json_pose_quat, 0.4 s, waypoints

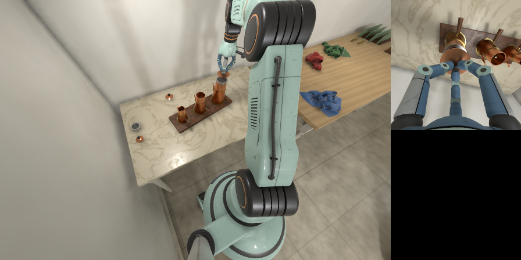R 557 -238 255, -1 0 -100, 16 99 0, 10, tips 0 -13 146, 11 6 147, -11 5 147. Base. Camera 30 181 701, 47 -22 -86, -42 -91 0
{"arm": {"position": [0.557, -0.238, 0.255], "rotation": [0.005, -0.082, -0.997, -0.001], "gripper": 0.010, "thumb": [0.000, -0.013, 0.146], "index": [0.011, 0.006, 0.147], "middle": [-0.011, 0.005, 0.147]}, "base": [0.000, 0.000, 0.000]}

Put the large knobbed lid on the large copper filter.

{"arm": {"position": [0.559, -0.239, 0.231], "rotation": [0.006, -0.082, -0.997, -0.010], "gripper": 0.000, "thumb": [0.000, -0.006, 0.142], "index": [-0.001, 0.000, 0.140], "middle": [0.002, -0.001, 0.140]}}
